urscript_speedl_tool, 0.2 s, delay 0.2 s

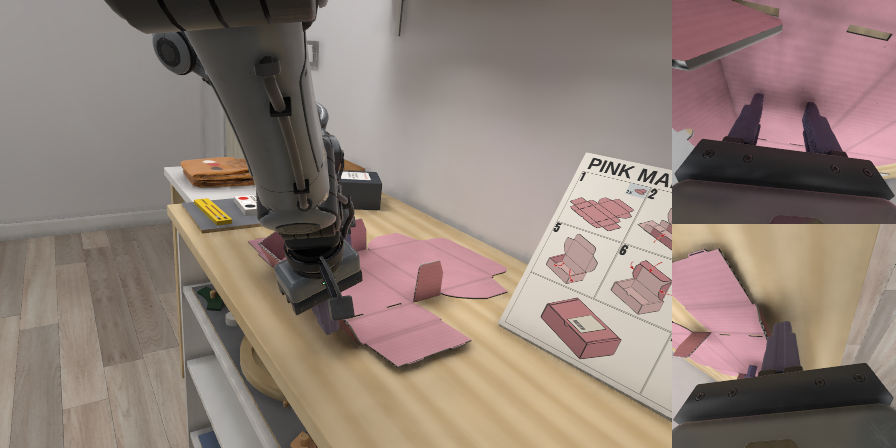R 9 355 596, 15 91 39, -84 32 -44, 0. L 14 382 812, 17 92 -34, 86 4 51, 51. Base. Camera 402, 2 34 94, 100 -6 0

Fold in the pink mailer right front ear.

speedl(in_tool([-0.012, -0.138, 0.063, -0.19, 0.00, -0.03]), a=5) # right
rq_move(254) # right
speedl(in_tool([0.000, 0.000, 0.000, 0.00, 0.00, 0.00]), a=5) # left
rq_move(118) # left
set_base([-0.002, -0.001, 0.00])
